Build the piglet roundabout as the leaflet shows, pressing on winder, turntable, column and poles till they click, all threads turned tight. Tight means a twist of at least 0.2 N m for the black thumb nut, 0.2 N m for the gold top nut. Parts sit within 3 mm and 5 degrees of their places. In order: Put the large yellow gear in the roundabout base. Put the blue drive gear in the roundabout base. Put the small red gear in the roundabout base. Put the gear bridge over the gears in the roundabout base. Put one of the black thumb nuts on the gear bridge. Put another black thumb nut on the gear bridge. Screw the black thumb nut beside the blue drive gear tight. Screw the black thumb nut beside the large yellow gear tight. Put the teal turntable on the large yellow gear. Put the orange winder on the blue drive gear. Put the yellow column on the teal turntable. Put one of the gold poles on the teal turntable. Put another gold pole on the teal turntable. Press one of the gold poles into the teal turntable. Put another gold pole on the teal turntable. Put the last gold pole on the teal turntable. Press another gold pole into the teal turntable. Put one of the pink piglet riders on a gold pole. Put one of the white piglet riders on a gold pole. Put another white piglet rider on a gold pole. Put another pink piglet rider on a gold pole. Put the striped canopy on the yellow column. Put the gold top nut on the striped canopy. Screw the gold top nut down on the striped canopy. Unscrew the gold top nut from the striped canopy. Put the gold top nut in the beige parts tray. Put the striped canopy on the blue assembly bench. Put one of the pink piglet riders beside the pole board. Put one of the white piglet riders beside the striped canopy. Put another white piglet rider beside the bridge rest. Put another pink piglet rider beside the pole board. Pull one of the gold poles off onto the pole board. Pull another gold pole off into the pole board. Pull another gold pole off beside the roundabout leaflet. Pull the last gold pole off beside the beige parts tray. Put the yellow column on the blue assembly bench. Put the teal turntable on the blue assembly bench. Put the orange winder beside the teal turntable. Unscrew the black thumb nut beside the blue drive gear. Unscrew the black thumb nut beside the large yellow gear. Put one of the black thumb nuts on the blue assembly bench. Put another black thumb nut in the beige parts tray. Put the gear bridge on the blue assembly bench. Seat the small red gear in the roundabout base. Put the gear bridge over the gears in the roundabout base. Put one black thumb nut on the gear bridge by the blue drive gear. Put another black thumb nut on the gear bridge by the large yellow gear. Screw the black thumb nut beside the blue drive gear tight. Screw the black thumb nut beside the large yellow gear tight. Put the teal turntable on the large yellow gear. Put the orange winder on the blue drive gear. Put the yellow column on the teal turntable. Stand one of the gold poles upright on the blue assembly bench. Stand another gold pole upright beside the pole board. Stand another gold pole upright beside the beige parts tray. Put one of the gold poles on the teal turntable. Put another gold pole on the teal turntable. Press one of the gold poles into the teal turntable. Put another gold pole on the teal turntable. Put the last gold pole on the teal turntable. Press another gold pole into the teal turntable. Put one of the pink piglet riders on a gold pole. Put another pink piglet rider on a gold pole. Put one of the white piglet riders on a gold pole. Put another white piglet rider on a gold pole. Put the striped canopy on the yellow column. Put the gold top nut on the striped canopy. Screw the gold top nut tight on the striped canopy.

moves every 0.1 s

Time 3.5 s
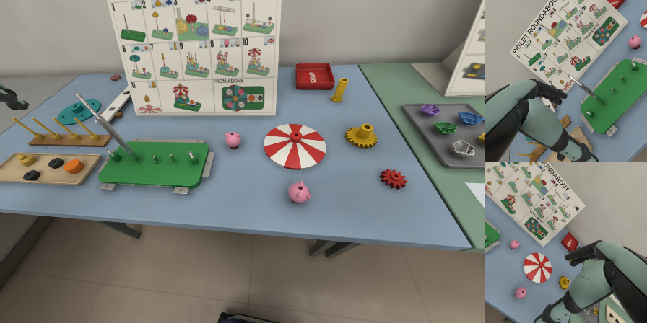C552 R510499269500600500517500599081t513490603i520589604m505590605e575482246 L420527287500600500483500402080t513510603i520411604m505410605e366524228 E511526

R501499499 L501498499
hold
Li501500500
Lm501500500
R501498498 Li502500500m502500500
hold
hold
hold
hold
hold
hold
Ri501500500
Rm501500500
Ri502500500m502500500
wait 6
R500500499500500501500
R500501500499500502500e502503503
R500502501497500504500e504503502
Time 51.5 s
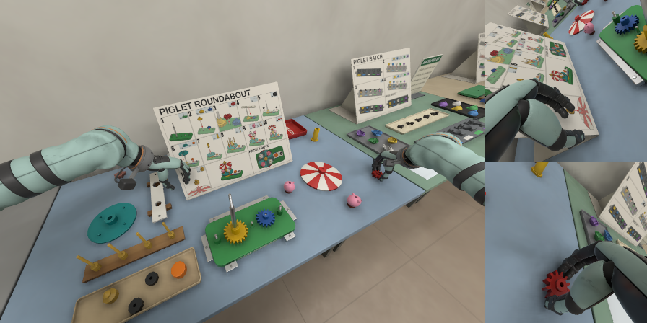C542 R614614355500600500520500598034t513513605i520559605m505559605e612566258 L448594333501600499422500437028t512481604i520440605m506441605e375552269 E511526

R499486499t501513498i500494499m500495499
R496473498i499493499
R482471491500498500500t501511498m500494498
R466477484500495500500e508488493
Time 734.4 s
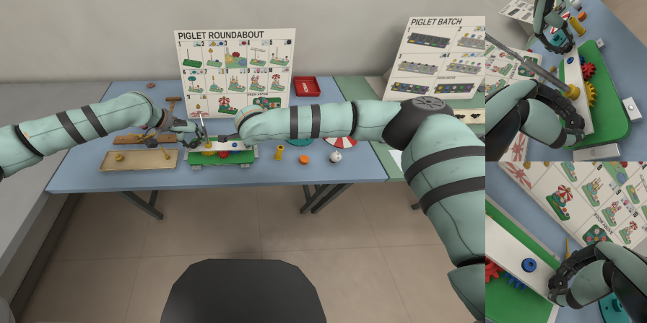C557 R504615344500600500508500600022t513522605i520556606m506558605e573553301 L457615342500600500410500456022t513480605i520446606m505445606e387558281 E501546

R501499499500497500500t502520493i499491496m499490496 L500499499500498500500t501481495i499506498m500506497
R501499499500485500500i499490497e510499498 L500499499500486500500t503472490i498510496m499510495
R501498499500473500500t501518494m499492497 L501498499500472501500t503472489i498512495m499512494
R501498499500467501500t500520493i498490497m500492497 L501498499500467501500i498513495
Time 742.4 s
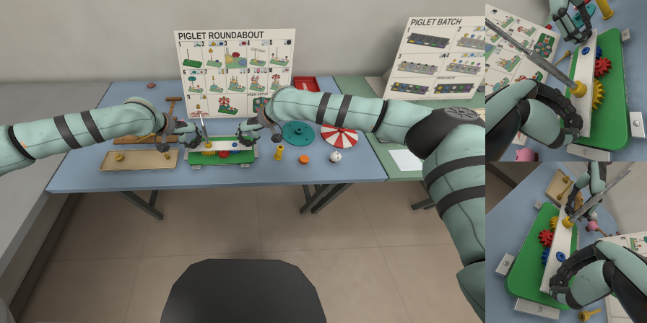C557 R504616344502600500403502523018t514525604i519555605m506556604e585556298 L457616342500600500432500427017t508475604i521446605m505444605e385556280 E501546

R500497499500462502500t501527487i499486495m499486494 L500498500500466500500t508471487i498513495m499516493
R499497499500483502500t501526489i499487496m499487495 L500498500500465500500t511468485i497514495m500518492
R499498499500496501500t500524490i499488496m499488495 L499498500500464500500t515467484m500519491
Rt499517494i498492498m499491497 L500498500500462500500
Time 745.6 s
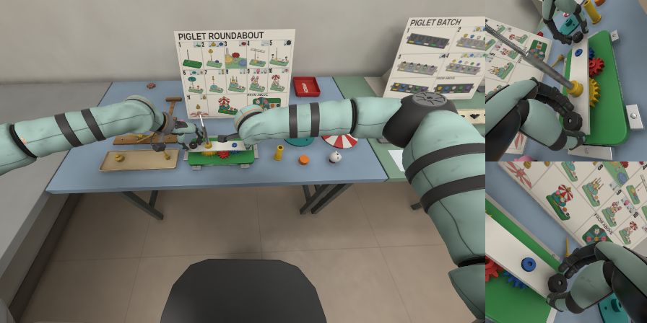C557 R504615344500600500507500600032t513517604i520561605m506561605e573552301 L457616342499600500416499446032t513483605i520439605m505439605e386556281 E501546

L502497500500523498500
hold
hold
hold
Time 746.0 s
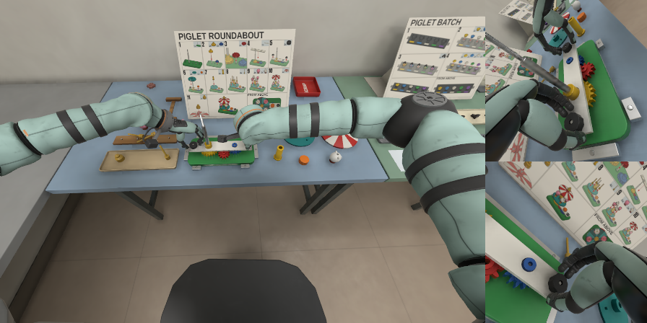C557 R504615344500600500507500600032t513517604i520561605m506561605e573552301 L457616342500600500410500457032t513483605i520439605m505439605e387557281 E501546

L500498499
R501499499t500502500m500499500 Lt500498500i500501500m500502500
Rt500505500i500496500m500496500 L500498499t500495500i500505500m500505500
L499497499t500495500m500505500
Rt500504500m500496500 L499497499500500501500t500495500i500505500m500505500
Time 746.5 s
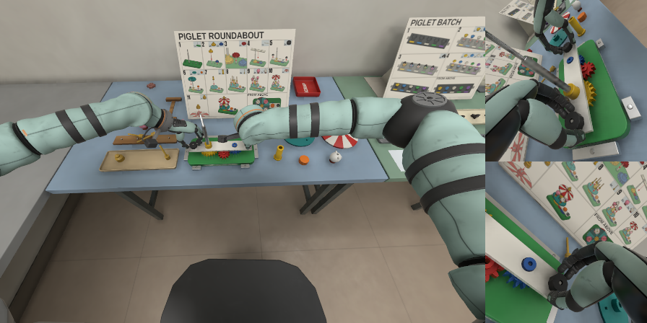C557 R504616344500600500507500600026t513520604i520559605m506559605e573552301 L457616342500600500410500456025t513480605i520442605m505442605e386557281 E501546

Rt500501500m500499500 Lt500495500m500501500
Rt501508498i499497499m500497499 Lt500495500i500500499
R501498499501499500500t501518494i499492498m499493497 Lt500497499i500502499m500503499
R501499499500482501500t501516495 Lt501486496i499508498m500509497
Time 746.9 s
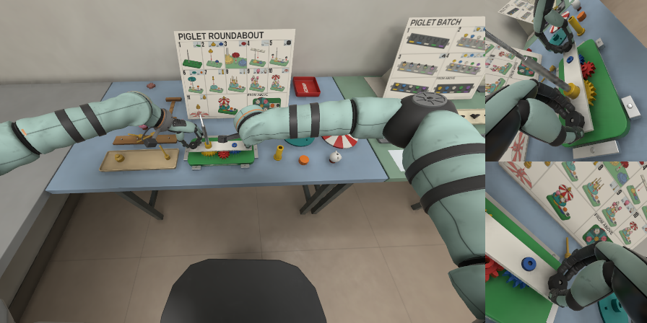C557 R504616344500600500507500600021t513523604i520557605m505556604e573552301 L457616342500600500410499456022t513477605i520442605m505442606e387556281 E501546

R501499499500460501500t502518494i499492498m500492497 Lt502477490i498514496m499514494
R501498499500448500500t502520493i498490497m500492497 L501499499501492500500t502473488i498516495m499516493
R501499499500445500500t502522492i498489497m500490497 L501498499501483500500
R501499499500448501500t502525490i498487496m500489496 L501498499500480500500i498515495
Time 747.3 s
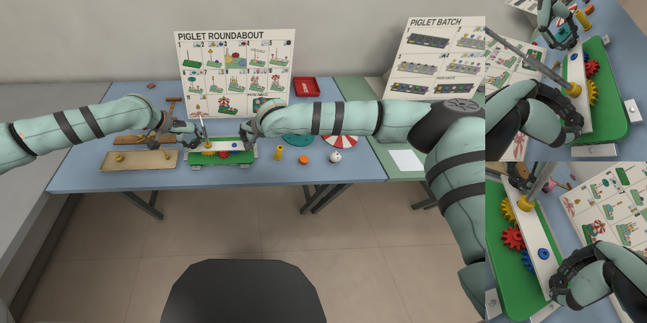C557 R504616344501600499440501580019t513525603i520556605m505556604e584552298 L456616342500600500416500445018t512475604i521445605m505444605e385555281 E501546

R501498499500452501500t502524490 L501498499500480500500t504473489m500515494
R500498500500453501500m500488495e496520499 L501498499500480500500t506473489
R500499500500450501500 L501498500500478500500
R499498499500456502500 L501498500500477500500t510473488i497513496
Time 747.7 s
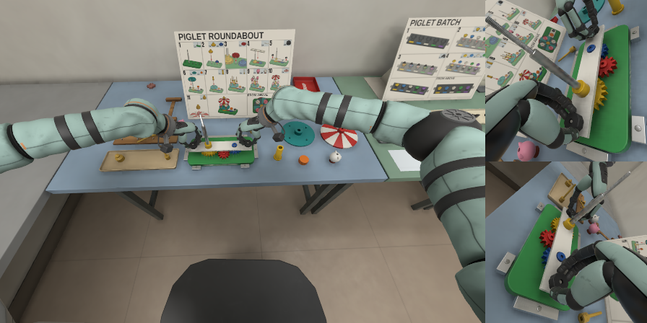C557 R504616344501600500402501519019t513525603i520556605m505556604e583558298 L457616342500600500437500422017t507475604i521446604m506444605e385554281 E501546

R499498499500477502500 L500498501500477500500
L500498501500476500500t514472488i497511496
R499498498500499500500t501522492i498488497m500489496 L500498500500475500500e508503508
L501498500500474500500t517472488
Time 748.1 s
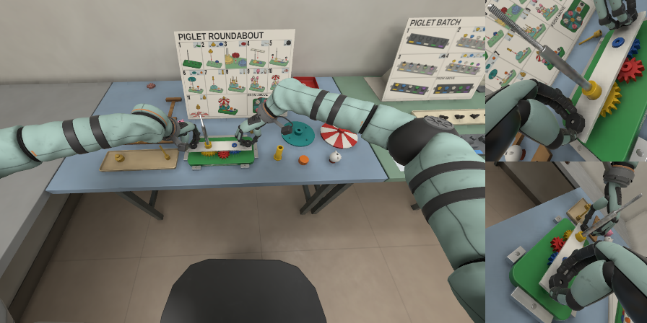C557 R504616344500600500400500498019t513525604i520556605m505556604e581561298 L457616343500600500468500405015t505474603i521447605m506446605e387556282 E501546

Rt501521492i498490497m500490496 L502499499500474500500i496512496
Rt501519493i499491497m501492497 L502502499500480500500t509477490i497512496m499513494
Rt501517495i499493498m501494498 L503502498500490500500
Rt500516495
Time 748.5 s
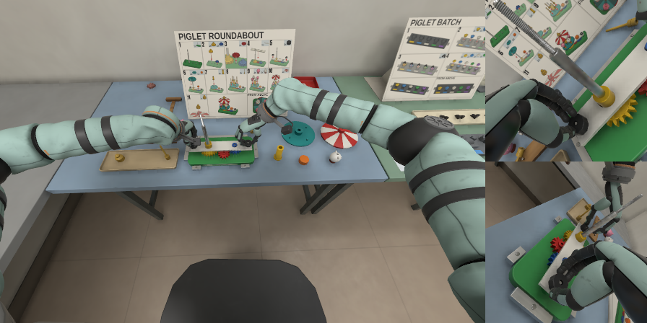C557 R504616344500600500400500498019t513524604i520556605m505555604e581561298 L457615343500600501496501400007t504470602i520451603m506449604e390557285 E501546

Rt500515495i499494498m500494498
Rm500495498
Rt501518494i499493498m500494497 Lt511479491i498507497m499510495
Rt501520493i498492498m500493497 L503501497t509492497i499499500m499501498
Rt502521492i498491497m500492496 L503500497t509509502i501488502m500490501
Rt502523492i498490497m500491497 L502499498t508517502i501484502m500485501
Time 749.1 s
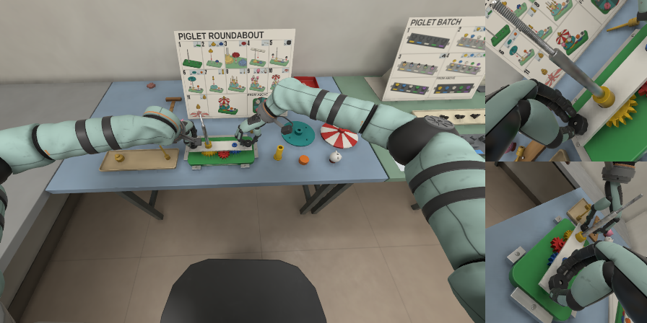C557 R504616344500600500400500498019t512524604i520556605m505555604e581561298 L457615343500600501496501400009t504470602i519450603m505448604e390557285 E501546

L502498498t510519503i501482502m500486502
Rt502524491i499489497m500490496 Lt508519502i500491501
Rt502523491 L501498498t504509500i499497500
Lt500501500
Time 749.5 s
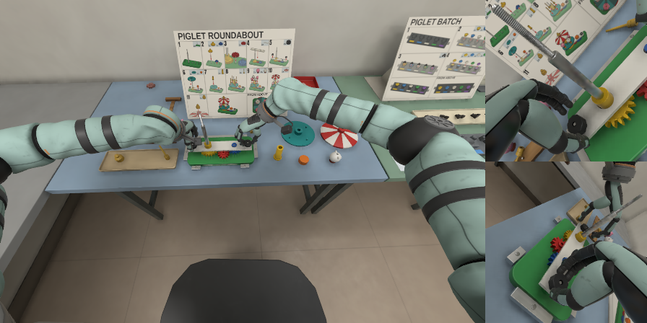C557 R504615344500600500400500498019t512524604i520556605m505556604e580561298 L457614343500600500496500400044t515490605i520433606m505434605e390557285 E501546

Rt502521492i498491497m500491496 L500494498t498497500i500501500
Rt502520493m500492497 L500486497
Rt501519493 L499484498
Ri498492497 L499491499
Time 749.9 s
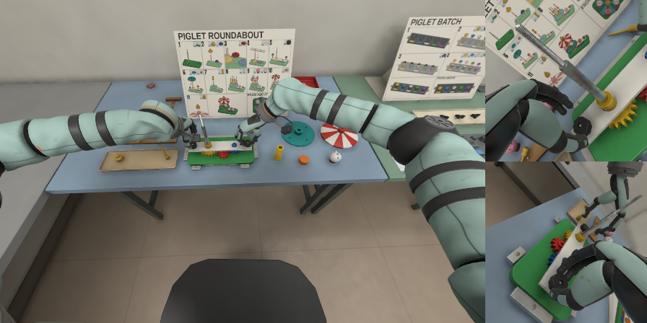C557 R504615344500600500400500498019t512524604i520556605m505556604e581561298 L457610342500600500496500400041t513488605i520434606m505434605e389554285 E501546

Rt501518494
hold
Rt502521492i499490497
Rt502522491i499489497m500491496
Rt502523491m500490496
Lt500502500i499497500m500503499
L500498498t500508501i498490501m499515491
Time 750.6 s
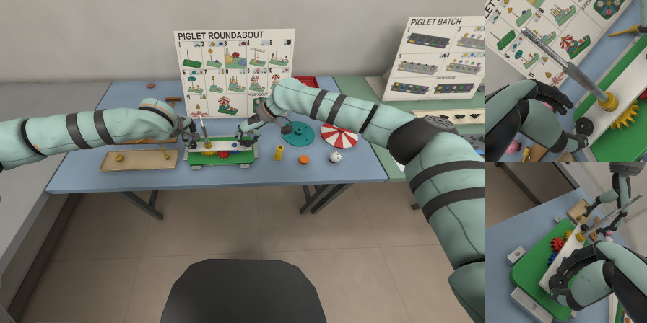C557 R504615344500600500400500498019t512524604i520556605m506556604e581561298 L457610342500600500496500400041t513488605i520434606m505434605e389554285 E501546

Lt500517500i495482500m499527475
Lt500520499i495481498m500524467
Lt500516498i495487497m501514468
Lm501503483
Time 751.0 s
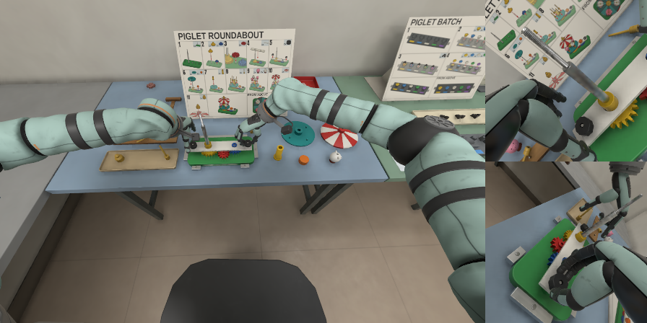C557 R504615344500600500400500498019t512524604i520556605m506556604e581561298 L457610342500600500496500400056t513507604i515414605m505462572e389554285 E501546

Lm501502493
Lm500501496
hold
Rt503522492
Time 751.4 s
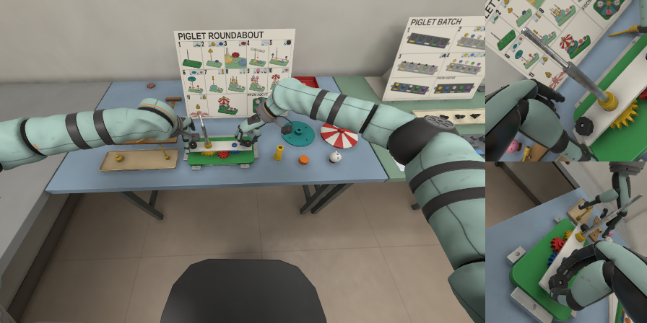C557 R504615344500600500400500498019t512524604i520556605m506556604e581561298 L457610342500600500496500400060t513511603i513412604m505464563e389554285 E501546

hold
Rt502520493i498491498m499491497
hold
Rt502519493m500492497
Rt502518494
Rt502517494i499492497m500493497
Rt502516495
Ri499493498m500494498
Rt502519494i498492498m500493498
Rt503521493i498491498m500492497
Rt503523492i498488497m500489496
hold
Rt503521493i498489497m500490497 Lt500493502i499502501
Rt502520494i498490497m500491497 L499499500498504496500t500488501i499508501
Rt502517495i499492498m500493498 L498500500496508490500t500485501i500512501
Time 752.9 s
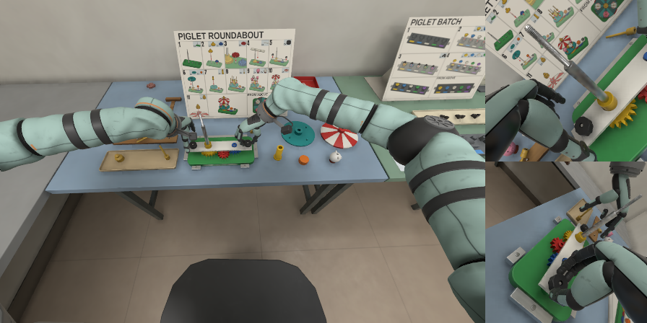C557 R504615344499600500400499498019t512523604i520555605m505555605e580561298 L457610342504600497492498400049t513502605i512418605m505464563e388554284 E501546

Rt502515496i499493498m500494498 L497501501496510487500t500488500i500512500
Rt502512497i499494498m500495498 L496501501496510487500t500490500i500511500
Rt501510498i499495499m500496499 L496501501495511486500t500488500i500511500
Rt501509498i499496499m500497499 L497501501495511486500t500494500i500510500
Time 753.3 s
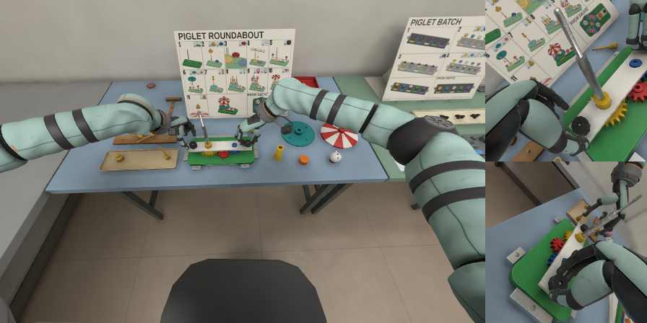C557 R504615344500600500400500498020t512523605i520555605m505555605e581561298 L456611343523596488475494403028t513489605i513432606m505464563e384554279 E501546

Rt501510498 L497500501496510486500t500497500i500504500
Rt501509498 L497501501496511486500t500498500i500503500
L497502502496511487500i500502500
L497501502496511487500t500500499i500501500
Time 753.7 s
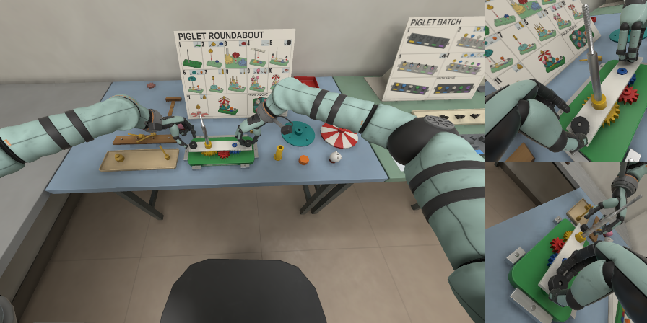C557 R504615344500600500400500498020t512522605i520555605m505555605e581561298 L455612344539589476458494409023t513486605i513437606m505464563e382557276 E501546

L497501501495511486500t501492499i501510499m500500499
L498502501495510486500t500498500i500501500m500499500
Rt501510498 L499502501496510487500
L499501500496510488500
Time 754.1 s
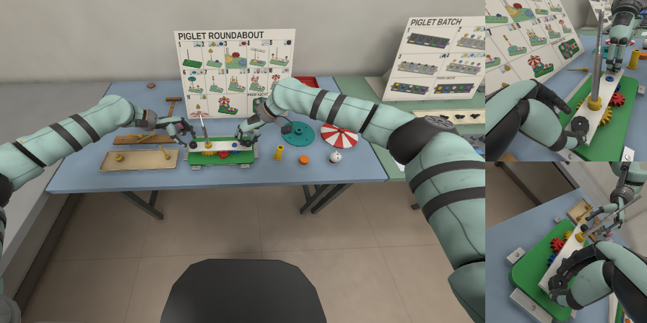C557 R504615344500600500400500498020t512522605i520555605m505555605e581561298 L454613344552577463444498417020t513483605i513439605m505463562e385566277 E501546

L499500500498506492500
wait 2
Rt501508498i500496499
hold
Ri499497499m500498499
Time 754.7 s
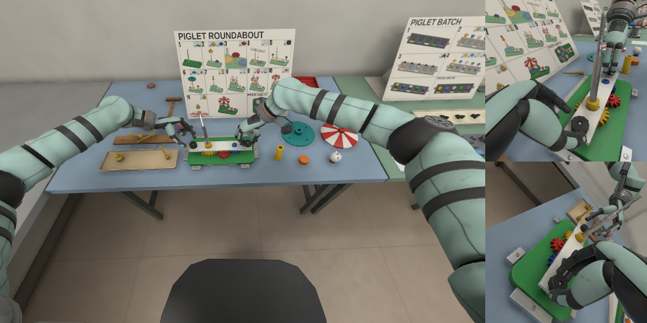C557 R504615344500600500400500498021t512522605i520556605m505556605e581561298 L454613344554574461441500419021t513484605i513438606m505463563e387570277 E501546

Rt501509498
Rt501510498i499496499m500497499
Rt502514496i499494498m500495498 L501499498
Rt502516495i499492498m500494498 L503501497
Rm500493498 L505504496
Rt502517495i499492498 L506506496
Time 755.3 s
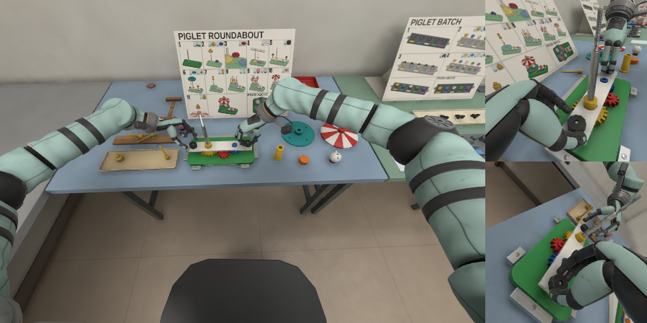C557 R504615344500600500400500498020t512523604i520555605m505555605e581561298 L455615343554574461441500419021t513484605i513438606m505463563e387570277 E501546

L506506496
Rt502516496 L504503497
Rt501515496m500494498
Rt501513496i499493498
Rt501512497i499494499m500496499
Rt501509498i499496499 Lt500498500i500503500
Rm500497499 Lt500492500i500508500
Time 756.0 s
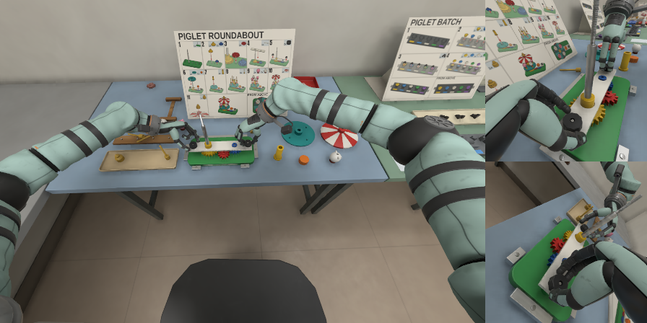C557 R504615344500600500400500498020t512523605i520555605m505555605e581561298 L456616343554574461441500419021t513484605i513438606m505463563e387572277 E501546

Rt501508498 Lt500493499i500508499
Ri499496499 Lt501484496i502515496m500500498
Rt501508498m501498499 Lt501481494i502518494m500500497
Rt501510498m501497499
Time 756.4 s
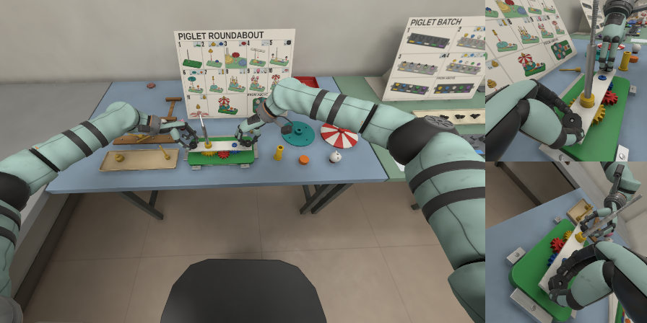C557 R504615344500600500400500498021t512522604i520555605m505555605e581561298 L457617343554574461441500419012t514478604i513444605m505463561e387572277 E501546

Rt502512497i499495498m500496498 Lt501479493i503520492m500500497
Rt502513496i499494498m500495498 Lt502476491i504524490
Lt503472489i505527488m500500497
Rt502516495i499492498m500493498 Lt503467485i504531484
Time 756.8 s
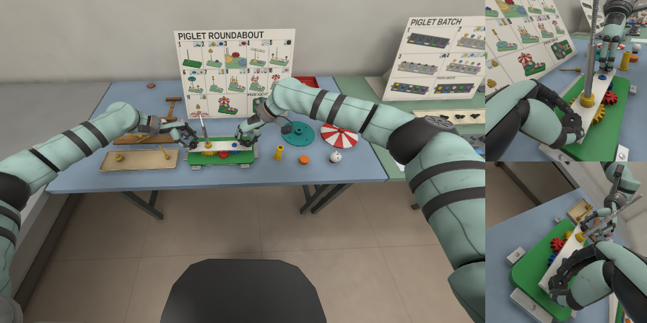C557 R504615344500600500400500498020t512523604i520556605m505555605e581561298 L457617343554574460441500419010t514477604i514445605m505463557e387572277 E501546

Rt502520494i499490497m500492497 L500497499500496500500t503464482i504534481m500500497
Rt502521493i499489497m500491497 L499497499500491500500
L498497499500488500500m500500498
Rt502519494i498490497 L498498498500487500500m500500498e491491493
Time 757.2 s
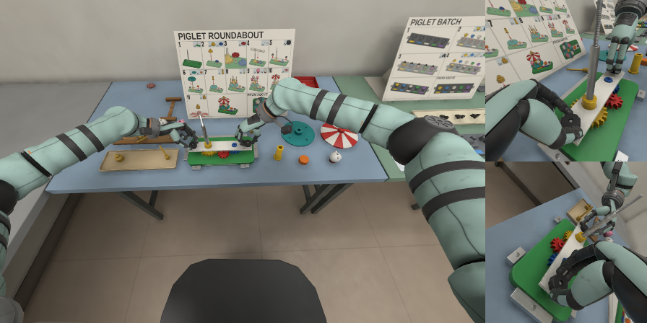C557 R504615344500600500400500498019t512524604i520555605m505555605e580561298 L457617343559574468452499412009t512476604i514445605m505463555e384570274 E501546

Rt502517495i498492498m500492497 L498498499500486500500
Rt502516496m500493498 L498498499500485500500
Rt502513497i499494498m500494498 L498499499501485500500
L497499500501485500500t507466483m500499499
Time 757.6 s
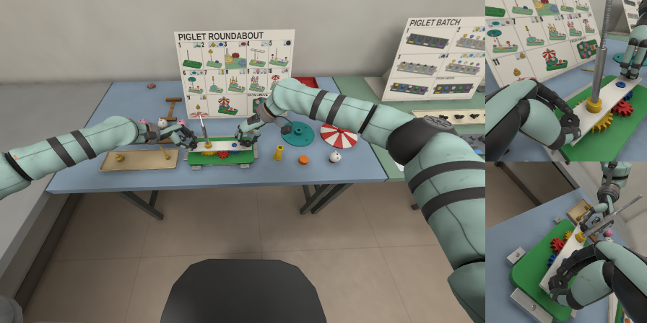C557 R504616344499600500400499498020t512523605i520555605m505556605e580561298 L457617343564574480472499404009t510475603i515444605m505463554e380565272 E501546

Rt502510497i499495498m500495498 L497499500501485500500
Rt502509498i499496499m500496499 L498500499501485500500
Rt502508498m500497499 L499500498500485500500
Rt502512497i499495499m500495499 L500500498500485500500
